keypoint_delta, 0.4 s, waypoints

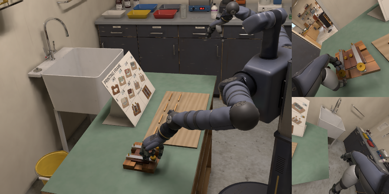R 364 673 1831, 0 100 0, -66 0 76, 96, tips 15 -12 123, 21 106 124, 4 106 125, -13 107 122, -28 104 102. L -44 908 1063, 1 100 0, 100 -1 -8, 34, tips 15 -22 125, 23 -71 126, 6 -71 126, -10 -40 66, -22 -39 60. Base. Camera 966, -4 50 87, 100 8 0

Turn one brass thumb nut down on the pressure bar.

R500500500 L500501500490501532506501467t500500500i501499500m500500500r500500500l500500500
